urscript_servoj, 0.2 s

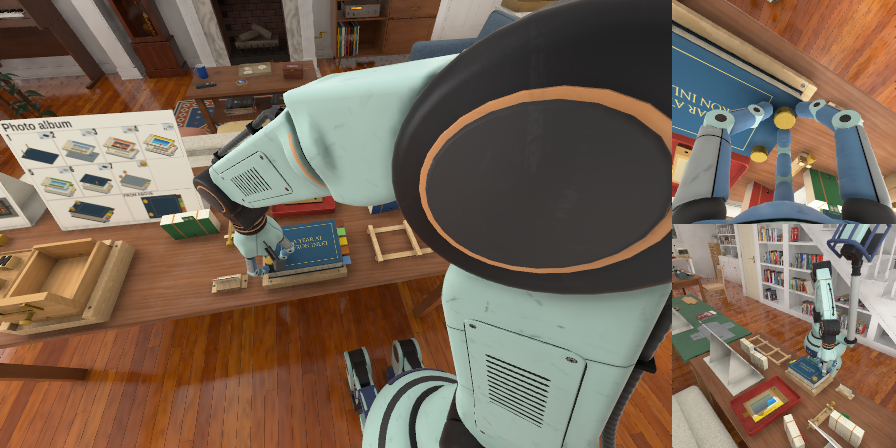R joints -44 15 106 -9 53 -40, 320 309 921, -1 -1 -100, 2 100 -1, 32, tips 0 -24 146, 21 12 146, -21 12 147. Torso joints 183. Base. Head -10 55. Camera 49 197 1421, 57 -10 -82, -17 -98 0
servoj([-0.7600, 0.2615, 1.8415, -0.1622, 0.9178, -0.6970])
rq_move(198)
set_thumb([0.000, -0.024, 0.146])
set_index([0.021, 0.012, 0.146])
set_middle([-0.021, 0.012, 0.147])
set_torso([0.183])
set_base([0.000, 0.000, 0.0000])
set_head([-0.1747, 0.9590])

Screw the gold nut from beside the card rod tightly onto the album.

servoj([-0.7635, 0.2635, 1.8391, -0.1689, 0.9179, -1.1876])
set_thumb([0.000, -0.023, 0.146])
set_index([0.020, 0.012, 0.147])
set_middle([-0.020, 0.011, 0.147])
set_base([0.000, 0.000, 0.0001])
